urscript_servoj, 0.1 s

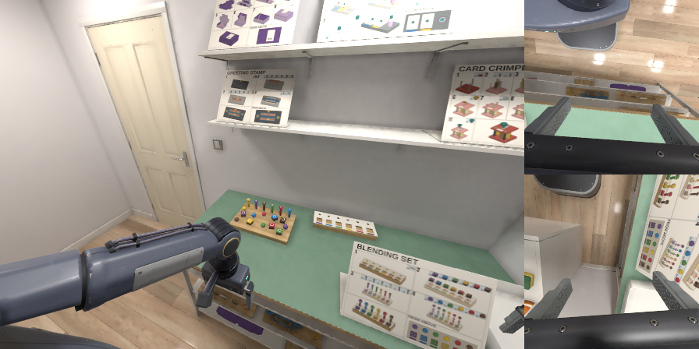R joints -10 7 -41 95 -15 69 53, 369 -449 1129, 1 -4 -100, 98 20 0, 110. L joints -7 -8 7 127 -20 67 23, 278 209 1109, 0 0 -100, 0 100 0, 110. Torso joints 590. Base. Head 20 28. Camera 57 31 1632, 83 30 -47, 35 -94 0
servoj([-0.1775, 0.1302, -0.7106, 1.6505, -0.2653, 1.1974, 0.9193]) # right
rq_move(0) # right
servoj([-0.1273, -0.1412, 0.1194, 2.2214, -0.3497, 1.1716, 0.4000]) # left
rq_move(0) # left
set_torso([0.590])
set_base([0.000, 0.000, 0.0000])
set_head([0.3531, 0.4923])

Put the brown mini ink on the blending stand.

servoj([-0.1272, -0.1403, 0.1193, 2.2208, -0.3498, 1.1717, 0.4000]) # left
set_base([0.016, -0.009, 0.1043])
